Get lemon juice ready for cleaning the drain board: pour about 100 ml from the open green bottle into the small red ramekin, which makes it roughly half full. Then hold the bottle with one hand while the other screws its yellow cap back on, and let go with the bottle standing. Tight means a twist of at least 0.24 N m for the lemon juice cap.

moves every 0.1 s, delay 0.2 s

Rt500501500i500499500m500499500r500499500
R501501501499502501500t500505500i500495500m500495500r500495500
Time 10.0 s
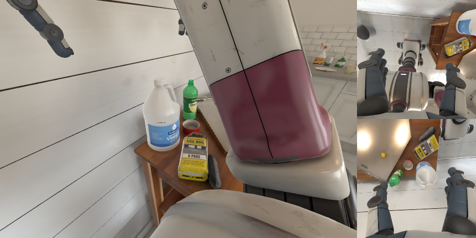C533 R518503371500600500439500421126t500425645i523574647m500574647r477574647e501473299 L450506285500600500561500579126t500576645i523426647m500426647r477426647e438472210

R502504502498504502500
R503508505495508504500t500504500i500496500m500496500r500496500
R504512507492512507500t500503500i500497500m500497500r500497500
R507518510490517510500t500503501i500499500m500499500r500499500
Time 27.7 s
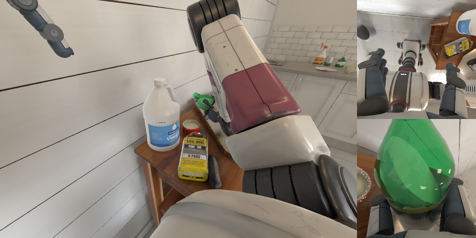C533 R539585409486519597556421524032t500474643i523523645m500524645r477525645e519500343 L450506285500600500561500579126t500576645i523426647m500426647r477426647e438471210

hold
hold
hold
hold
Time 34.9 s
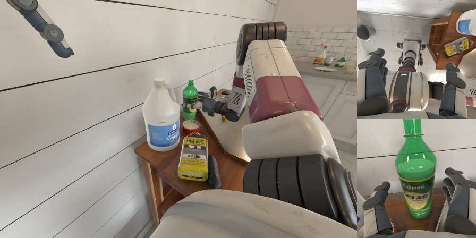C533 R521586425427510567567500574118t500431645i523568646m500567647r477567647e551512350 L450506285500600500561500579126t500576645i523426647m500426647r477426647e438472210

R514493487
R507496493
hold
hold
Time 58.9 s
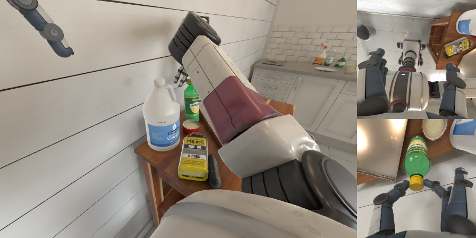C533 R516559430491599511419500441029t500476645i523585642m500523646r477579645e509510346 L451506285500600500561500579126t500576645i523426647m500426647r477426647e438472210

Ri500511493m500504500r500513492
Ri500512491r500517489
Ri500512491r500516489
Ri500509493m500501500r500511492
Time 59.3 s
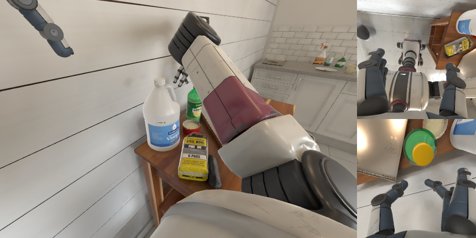C533 R516559430491599511419500441038t500471645i523593637m500527646r477589639e509510345 L451506285500600500561500579126t500576645i523426647m500426647r477426647e438471210

R500498500t500492500i500506495m500508500r500507494
R500492500t500484500m500516500r500504496
R501485499499501501500t500477500i500501499m500523500
R504479497497504503500t500473500i500503497m500527500r500502499
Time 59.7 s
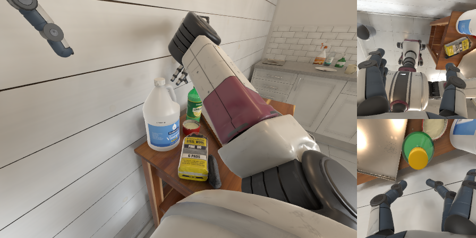C533 R516558430491599511419500441045t500468645i523601631m500531646r477600631e509510345 L450506285500600500561500579126t500576645i523426647m500426647r477426647e438471210

R510482493494510506500t500475500i500503497m500525500
R518494488490517511500t500482500
R523506485486522515500t500489499i500503497
R526512483484524516500t500494499
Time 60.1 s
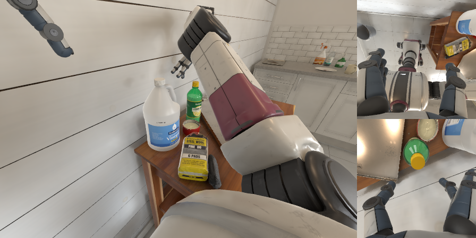C533 R519551428486599506414491450103t500440646i523600631m500561647r477603629e515509347 L451506285500600500561500579126t500576645i523426647m500426647r477426647e438471210

R526514483484525516500
R524514483484526517500t500498500
R522514484483525517500
R520514487483525517500
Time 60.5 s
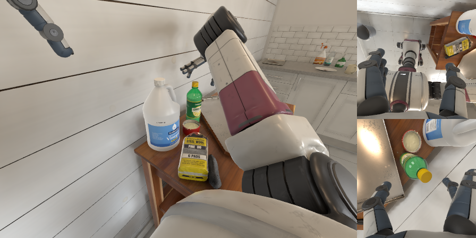C533 R529556421463593494408462488115t500433645i523600631m500565647r477603629e525508348 L450506285500600500561500579126t500576645i523426647m500426647r477426647e438471210

R517515490483524517500
R513515492483524517500e531500501
R510515494482523518500e533502500
R507514496482523518500
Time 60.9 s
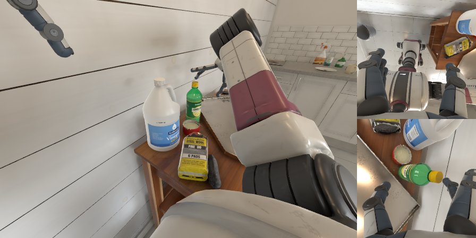C533 R536562415438578491424443532116t500432645i523600631m500566647r477603629e535509350 L450506285500600500561500579126t500576645i523426647m500426647r477426647e438471210

R504515500482523518500
R500515502482522518500
R498516503482522518500
R496515505482522519500
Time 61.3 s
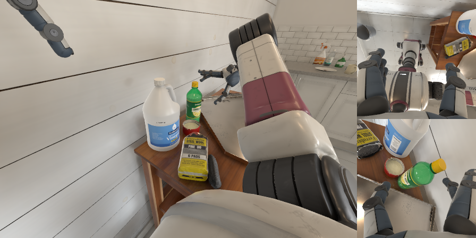C533 R538568415417556498458441569116t500432645i523600631m500566647r477603629e547510350 L450506285500600500561500579126t500576645i523426647m500426647r477426647e438471210

R493515507482522519500
R492516508481522519500
R492515508481522519500
R492515507482521519500e512502498
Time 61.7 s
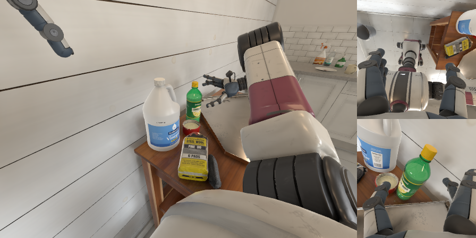C533 R535574418406530517504461592116t500432645i523600631m500566647r477603629e553515351 L450506285500600500561500579126t500576645i523426647m500426647r477426647e438471210

R492514506484520518500e507501499
R493512505486517515500e501501500
R494509505489513511500
R496506503492509507500
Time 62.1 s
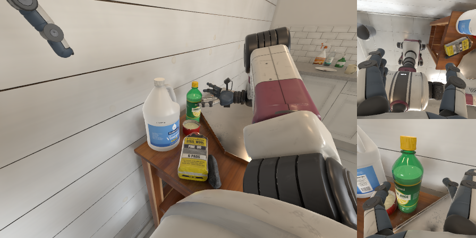C533 R532579421408513537535487593116t500432645i523600631m500566647r477603629e556516351 L451506285500600500561500579126t500576645i523426647m500426647r477426647e438471210

R498503502496505504500
hold
hold
R500500500500500500500t500502500
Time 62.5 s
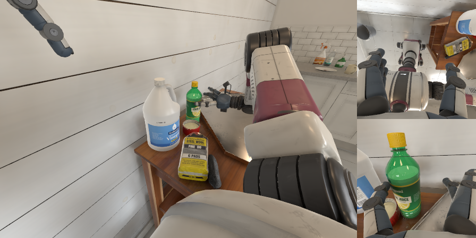C533 R531581422412509546546500589117t500431645i523600631m500566647r477603629e557516351 L451506285500600500561500579126t500576645i523426647m500426647r477426647e438471210

R500500500
Rt500501500
Ri500501499m500501500r500497502
Rt500498501i500494505m500504500r500489508
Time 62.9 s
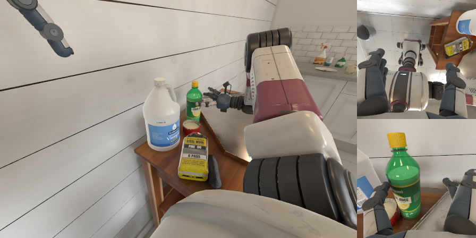C533 R531581422412509546546500589117t500431644i523600631m500566647r477603629e557516351 L451506285500600500561500579126t500576645i523426647m500426647r477426647e438471210

Rt500495501i500483511m500506500r500480513
Ri500477513m500507500r500477513
Rt500497501i500481510r500482510
Rt500498500
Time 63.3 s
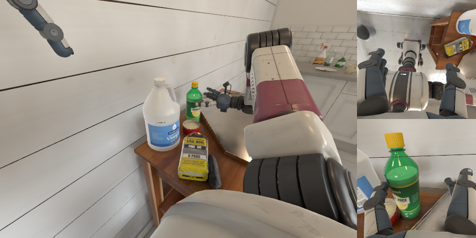C533 R531581422412509546546500589126t500427645i523589640m500571647r477588639e557516351 L451506285500600500561500579126t500576645i523426647m500426647r477426647e438471210

Rt500499500
Ri500499500r500498501
hold
hold
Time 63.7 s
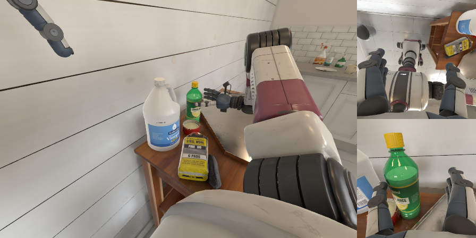C533 R531581422412509546546500589126t500424645i523574647m500574647r477575647e557516351 L451506285500600500561500579126t500576645i523426647m500426647r477426647e438471210

hold
hold
hold
hold
